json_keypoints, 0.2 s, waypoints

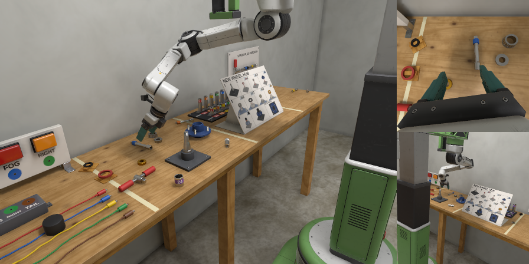R 714 361 104, 54 13 -83, 22 -98 -1, 76. Base. Camera -145 1046 567, 58 -71 -40, -78 -62 -5
{"arm": {"points": [648.3, 344.8, 203.8, 703.0, 407.6, 104.8, 724.2, 313.5, 103.9]}, "base": [0.0, 0.0, 0.000]}

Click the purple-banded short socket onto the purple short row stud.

{"arm": {"points": [558.0, 376.6, 199.9, 594.8, 451.9, 101.4, 640.1, 366.8, 100.5]}, "base": [0.3, -0.4, 0.000]}
